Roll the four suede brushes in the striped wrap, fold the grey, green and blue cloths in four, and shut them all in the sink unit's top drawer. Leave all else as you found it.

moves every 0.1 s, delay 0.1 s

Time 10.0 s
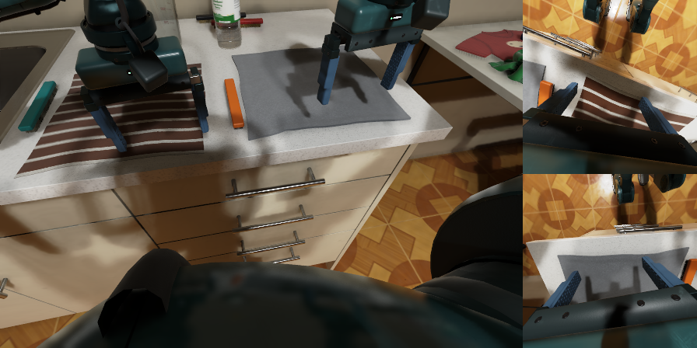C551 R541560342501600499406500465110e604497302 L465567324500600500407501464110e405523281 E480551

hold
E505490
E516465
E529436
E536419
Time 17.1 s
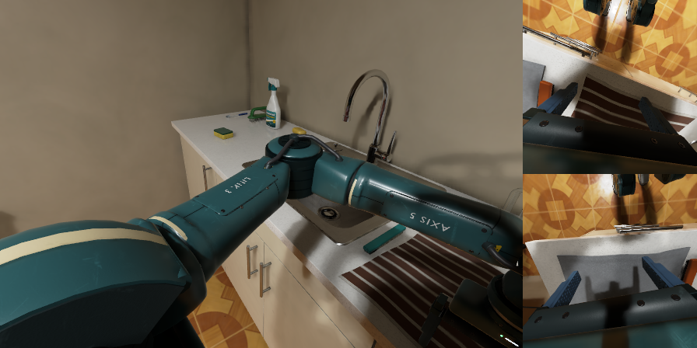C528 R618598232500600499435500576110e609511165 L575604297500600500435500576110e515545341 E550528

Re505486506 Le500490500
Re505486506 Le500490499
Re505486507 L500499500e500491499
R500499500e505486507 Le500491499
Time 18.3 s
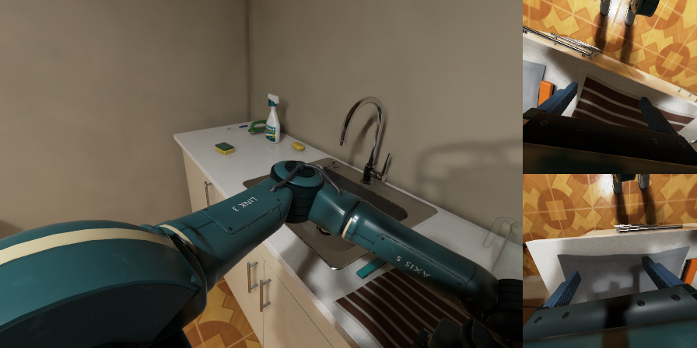C528 R618617232500600499435500576110e614518172 L575624297500600500435500576110e515555340 E550528

hold
hold
E493502
E472506
E440513
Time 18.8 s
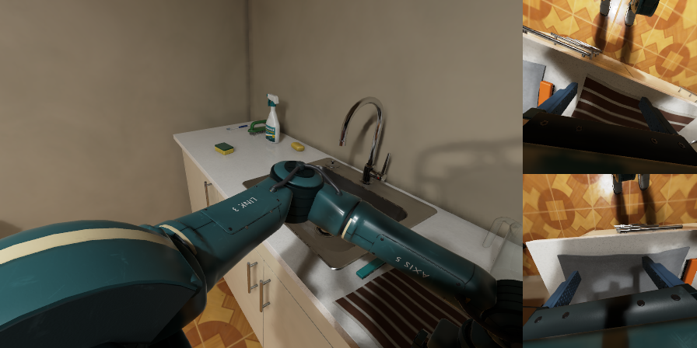C528 R618617234500600499434500575110e615517174 L574623298500600500433500575110e513555341 E549528

E407521
E380527
E364531
E360532
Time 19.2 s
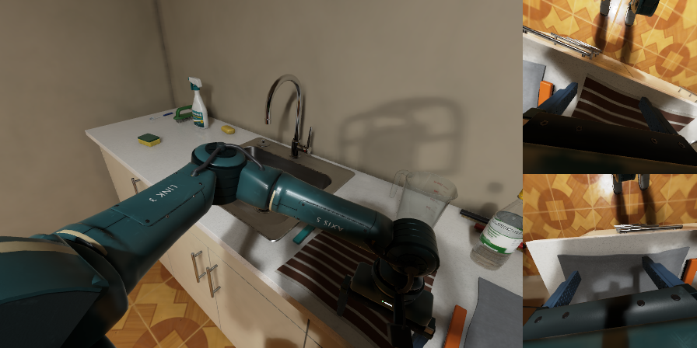C534 R603615288500600499407500536110e629515233 L534621324500600500406500535110e461553333 E521535

E369530
E391525
E423517
hold
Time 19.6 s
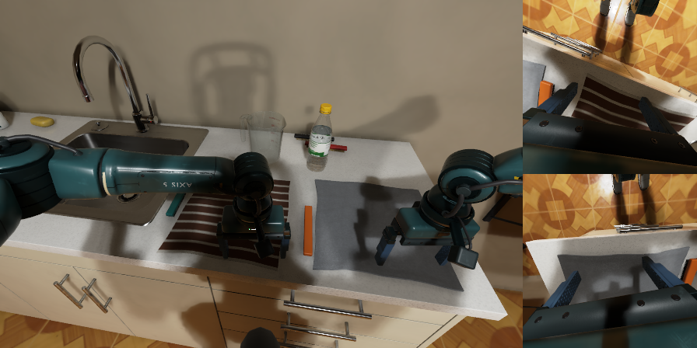C541 R563613330500600499401500486110e612513295 L485619328500600500401500485110e417551300 E492541

hold
hold
hold
hold
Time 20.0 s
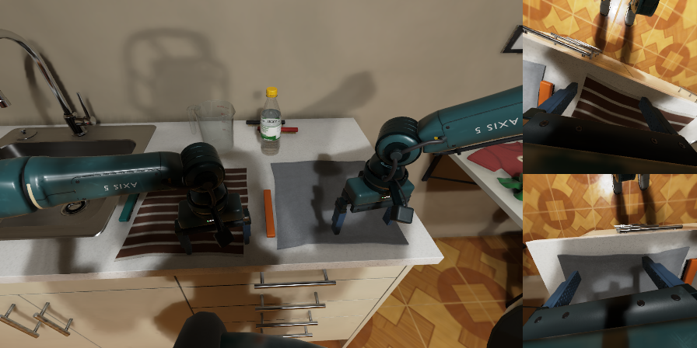C542 R556612334500600499402500479110e608513302 L479619327500600500402500478110e412550295 E488542

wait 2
L492497504500501500495
L483495509500501500486
L476493512500501500500
L473491514500502500486
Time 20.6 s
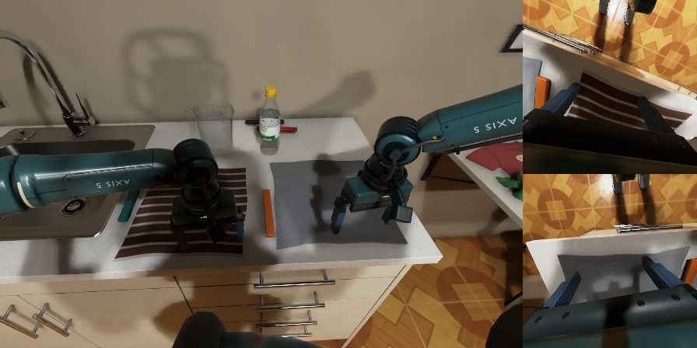C542 R556612334500600499402500479110e608513302 L472617330500600500402500479096e409549293 E488542

L469490516500502500500
L466491517500502500489
L464491518
L464492517500502500491
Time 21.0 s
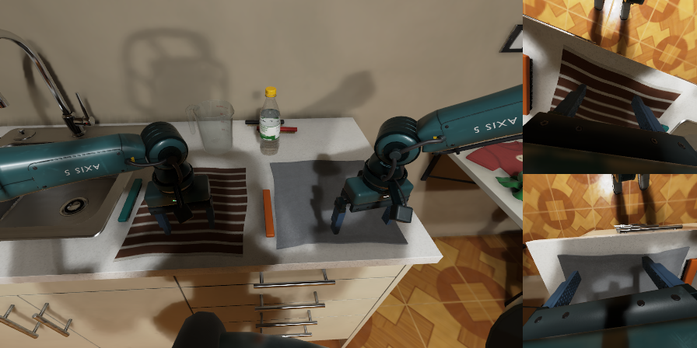C542 R556612334500600499402500479110e608513302 L459613336501600500402501482076e401547289 E488542

L465495517
L466498517500502501493
L467500516500502501500
L466502516500502500493
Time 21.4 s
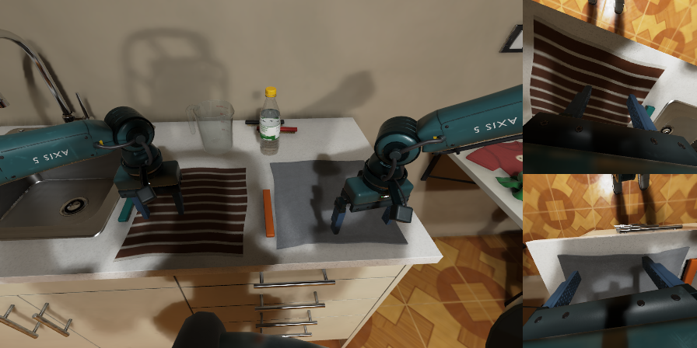C542 R556612334500600499402500479110e608513302 L444611343500600500401500485061e397546285 E488542

L464504516500502500500
L464505516500502500494
L466505515
L469505513501501500497
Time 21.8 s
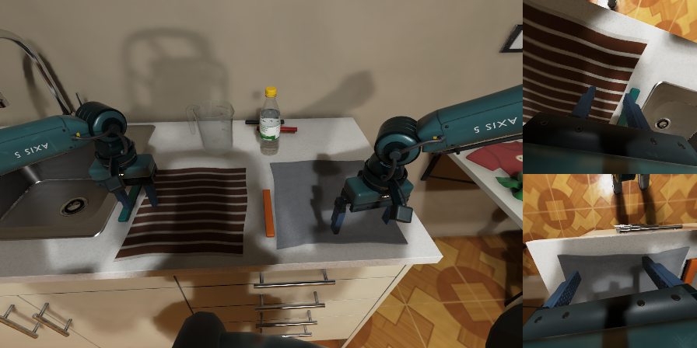C542 R556612334500600499402500479110e608513302 L426613351501600500401501488048e396547284 E488542

L475505511
L480504508500501501500
L490502505
hold
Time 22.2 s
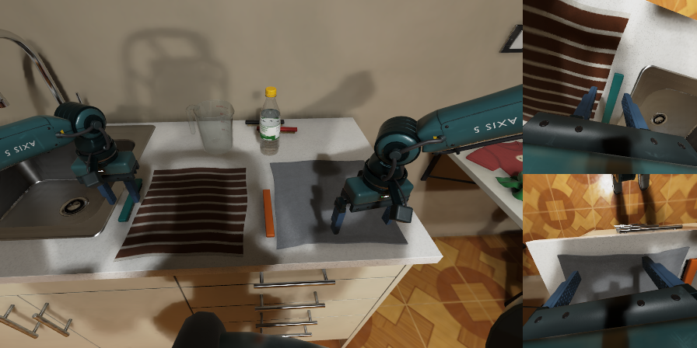C542 R556612334500600499402500479110e608513302 L418615354500600500401500489045e396548284 E488542

hold
hold
L499503500
L499506500
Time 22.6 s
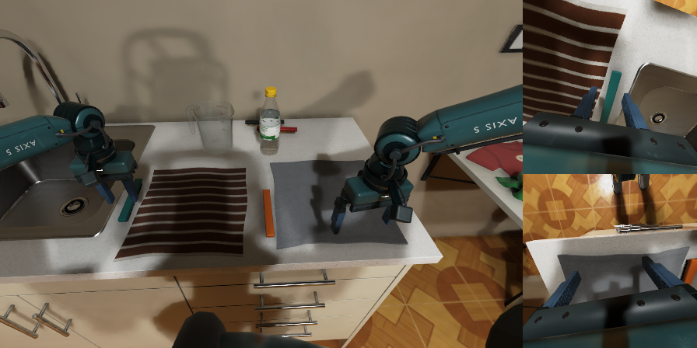C542 R556612334500600499402500479110e608513302 L417615355500600500401500489045e396548284 E488542

L499509500
L499511500500500500497
L499512500
L499512500
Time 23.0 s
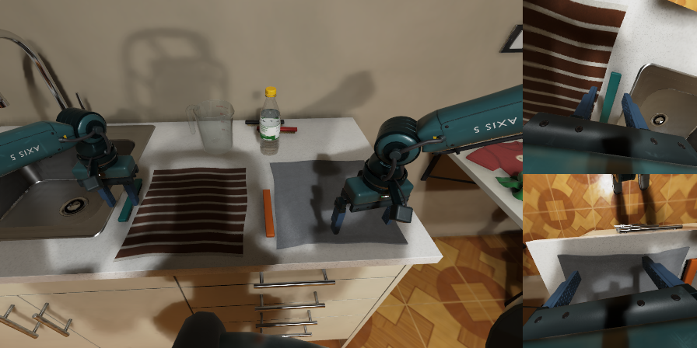C542 R556612334500600499402500479110e608513302 L417619355500600500401500489042e397551284 E488542

L499512500
L499511500
L500508500
L500506500
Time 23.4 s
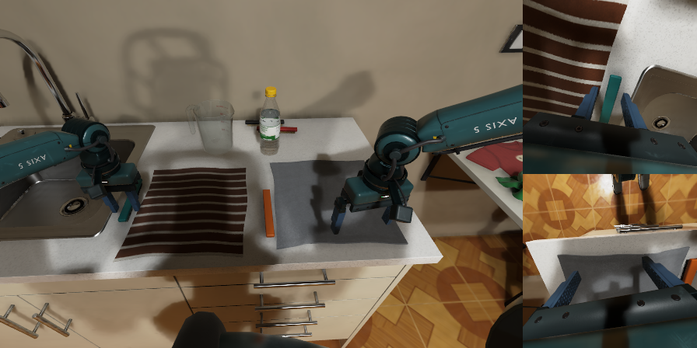C542 R556612334500600499402500479110e608513302 L416624355500600500401500489042e397553284 E488542

L500504500
hold
hold
L500499500
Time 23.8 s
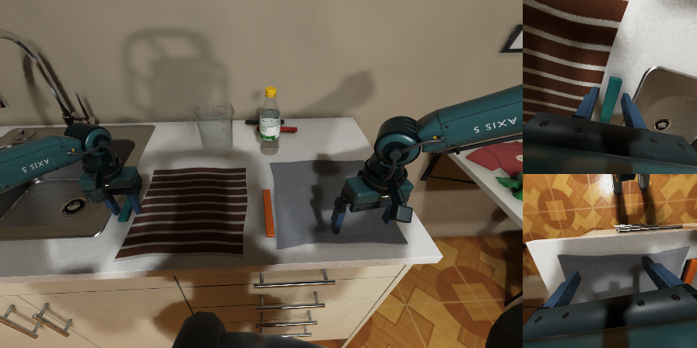C542 R556612334500600499402500479110e608513302 L416626355500600500401500489042e397553285 E488542

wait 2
L500500500500500500496
hold
L500500500500500500496
L500500500500500500496
